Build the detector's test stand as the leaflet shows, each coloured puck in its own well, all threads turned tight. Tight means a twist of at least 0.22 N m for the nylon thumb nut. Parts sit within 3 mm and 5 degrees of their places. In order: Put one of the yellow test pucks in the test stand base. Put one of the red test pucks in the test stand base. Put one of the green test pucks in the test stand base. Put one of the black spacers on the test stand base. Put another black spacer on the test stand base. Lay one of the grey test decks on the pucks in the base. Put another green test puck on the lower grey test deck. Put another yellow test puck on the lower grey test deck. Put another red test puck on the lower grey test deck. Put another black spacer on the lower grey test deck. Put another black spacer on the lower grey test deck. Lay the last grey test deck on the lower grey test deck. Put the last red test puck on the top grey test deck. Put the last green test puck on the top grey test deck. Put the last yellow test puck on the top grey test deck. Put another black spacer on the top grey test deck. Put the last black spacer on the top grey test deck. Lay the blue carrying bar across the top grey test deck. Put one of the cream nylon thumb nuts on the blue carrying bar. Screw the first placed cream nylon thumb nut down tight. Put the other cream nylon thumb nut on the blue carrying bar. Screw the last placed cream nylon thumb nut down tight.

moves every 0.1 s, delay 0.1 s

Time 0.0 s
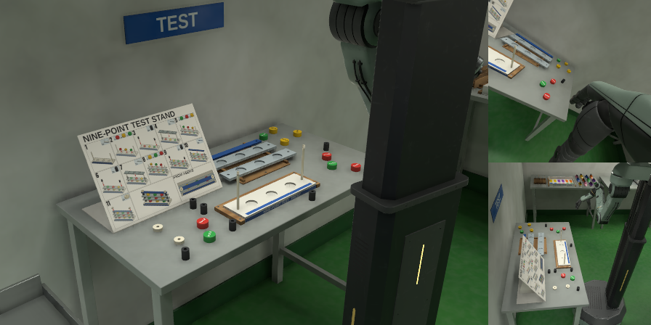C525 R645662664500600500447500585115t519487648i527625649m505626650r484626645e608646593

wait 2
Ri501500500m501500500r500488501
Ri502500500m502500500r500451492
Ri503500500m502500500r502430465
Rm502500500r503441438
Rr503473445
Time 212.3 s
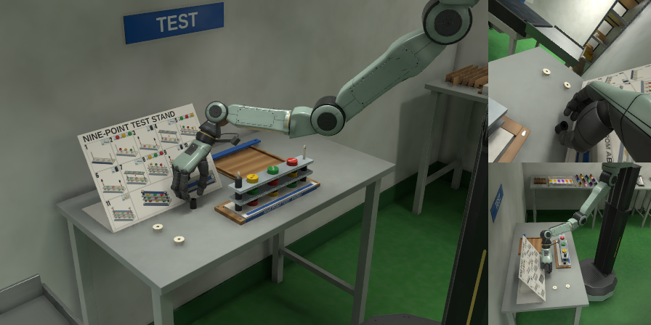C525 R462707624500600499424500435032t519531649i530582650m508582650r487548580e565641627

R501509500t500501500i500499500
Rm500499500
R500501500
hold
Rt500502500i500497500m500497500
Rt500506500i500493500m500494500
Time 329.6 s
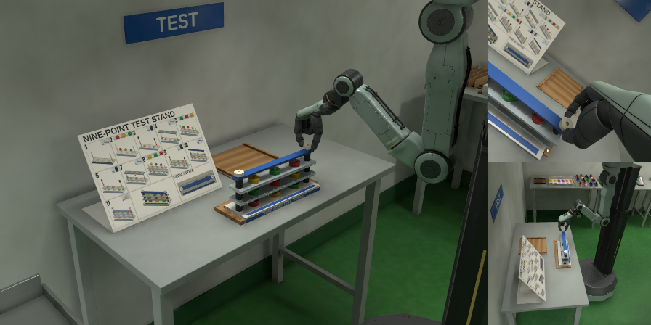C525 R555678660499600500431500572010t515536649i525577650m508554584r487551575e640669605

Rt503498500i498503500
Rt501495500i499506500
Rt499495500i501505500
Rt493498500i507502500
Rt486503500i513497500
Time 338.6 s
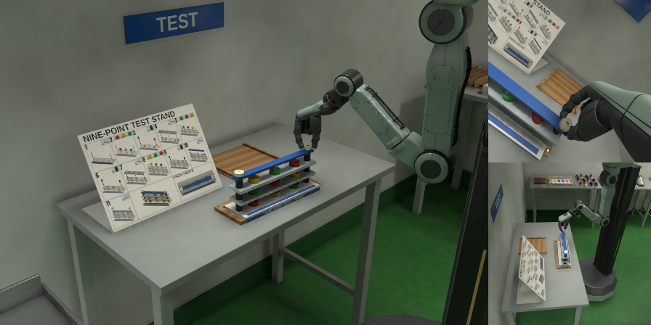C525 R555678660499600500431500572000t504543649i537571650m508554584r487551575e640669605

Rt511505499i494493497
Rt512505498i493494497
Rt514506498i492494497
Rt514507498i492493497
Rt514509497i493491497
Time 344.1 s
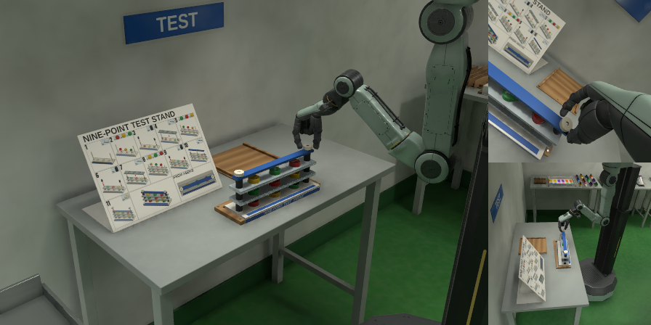C525 R555678660499600500431500572005t501540649i539574650m508554584r487551575e640669605

Rt510511499i494489497
Rt510506500i495492498
Rt510506500i495493498
Rt511506499i494493497
Rt512506499i493493497
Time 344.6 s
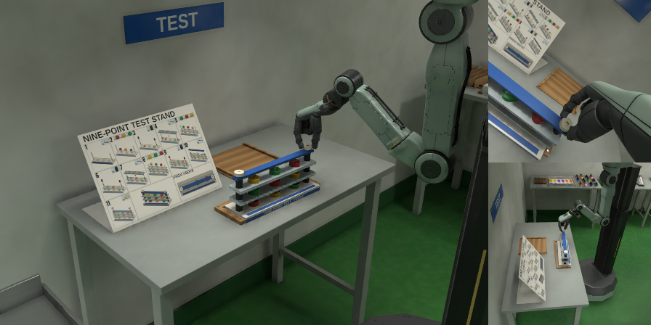C525 R555678660499600500431500572002t505542649i535572651m508554584r487551575e640669605

Rt513506498i492493497
Rt514507497i493492496
Rt514509497i493491496
Rt512510497i494490497
Rt510511497
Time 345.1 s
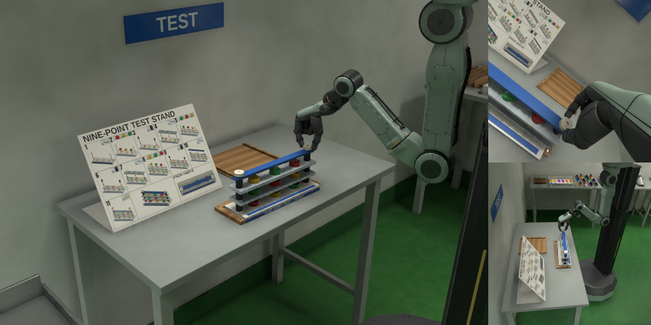C525 R555678661499600500431500572011t517536649i523578650m508554584r487551575e640669605

Rt504498500i498501500
Rt501495500i500504500
Ri501504500
Rt494498500i506502500
Rt487502500i512498500
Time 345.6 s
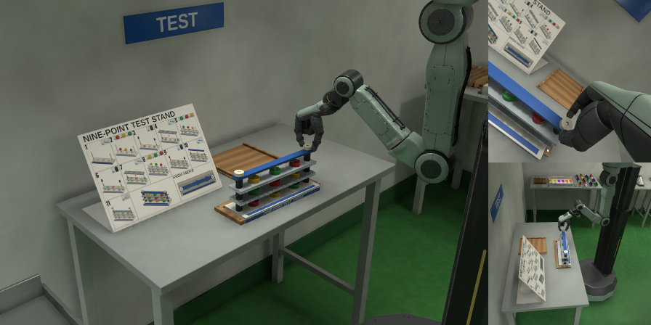C525 R555678660499600500431500572017t520531649i521582650m508554584r487551575e640669605

Rt483507500i516494500
Rt486509500i513492500
Rt495510499i505491499
Rt504511499i497490498
Rt509512499i493488497
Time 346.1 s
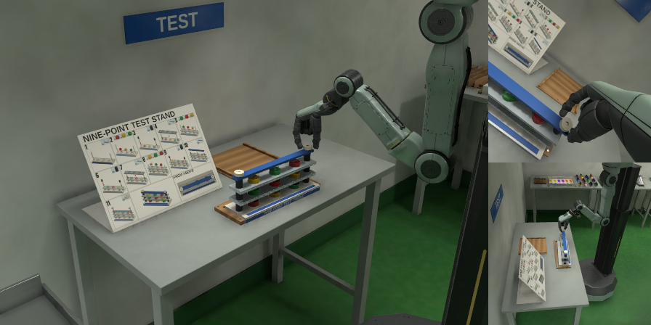C525 R555678660499600500431500572003t501541649i539572650m508554584r487551575e640669605

Rt510506500i495492498
Ri495493498
Rt510505499
Rt511505499i494494497
Rt512506498i493494497
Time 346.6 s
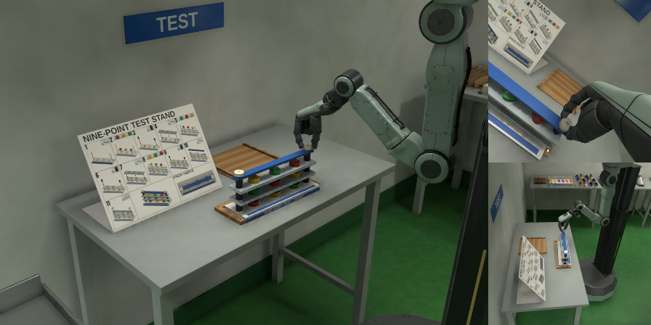C525 R555678660499600500431500572003t507541649i534572650m508554584r487551575e640669605

Rt513506498i492493497
Rt513508497i493492497
Rt512509497i494491497
R500500499t510511497i495490497
R500500499t505499500i496502500
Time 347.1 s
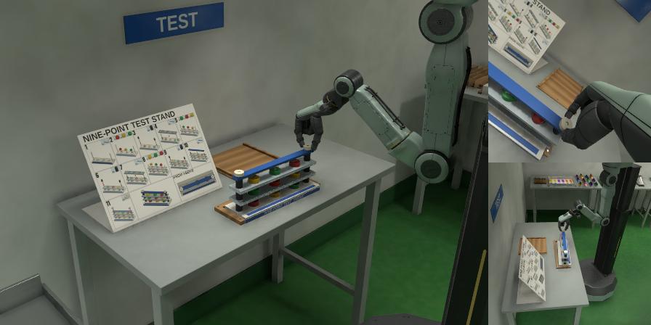C525 R555678661499600500431500572011t516535649i524576650m508554584r487551575e640669605

Rt503497500i498504500
Rt502495500i500505500
Rt497497500i503503500
Rt490500500i510500500
Rt484505500i515495500
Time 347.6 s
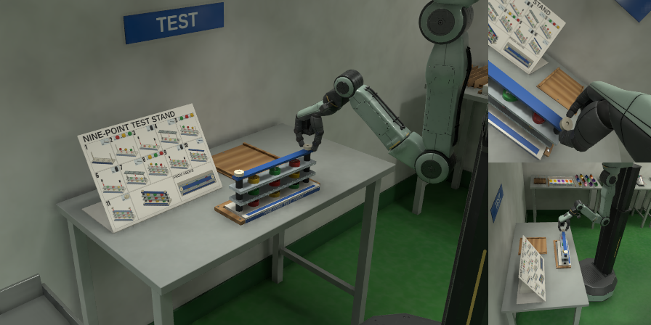C525 R555678660499600500431500572018t518531649i523582650m508554584r487551575e640669605

Rt484509500i515492500
Rt491509499i508492499
Rt501511499i500491499
Rt508512499i495489498
Rt509511499i494489497
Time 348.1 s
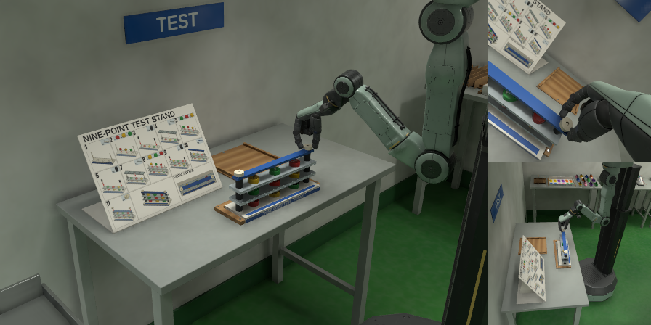C525 R555678660499600500431500572000t503543649i538571650m508554584r487551575e640669605

Rt509506500i495493498
Rt510505499i495493497
Rt511505499i494494497
Rt512505498i493494497
Rt513506498i493493497
